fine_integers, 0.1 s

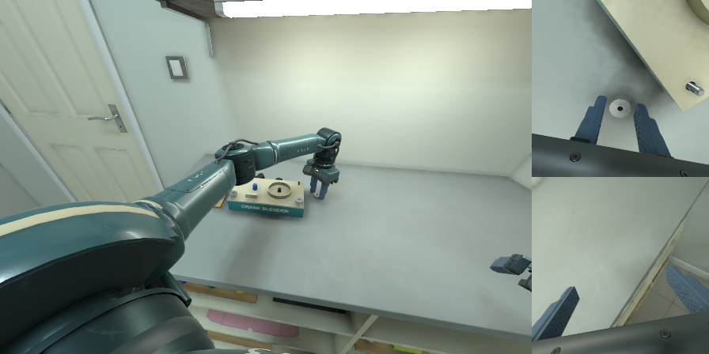R 451 -203 153, 69 -18 -70, -26 -96 -1, 110. L 621 228 24, 0 -1 -100, 39 92 0, 36. Base. Head 39 34. Camera 99 55 439, 65 52 -56, 62 -78 0
45065,-20278,15329,27939,-3807,11680,11000,62096,22833,2354,6219,30756,-88,3623,0,0,0,6729,5889

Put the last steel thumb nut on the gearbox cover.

45059,-20287,15332,27938,-3808,11683,11000,62087,22801,1699,6225,30734,-81,3623,-13,3,-1,6707,5884
